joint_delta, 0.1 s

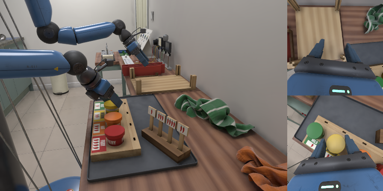R joints -23 -24 106 14 -46 158, 365 -51 88, 47 39 -79, 63 -77 0, 61. L joints 12 1 97 18 -65 150, 568 254 161, 60 -16 -79, -26 -97 0, 67. Torso joints 845. Base. Camera 345 -754 400, 19 90 -39, 98 -21 -1

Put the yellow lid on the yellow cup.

R502502488503509495497 B500500500
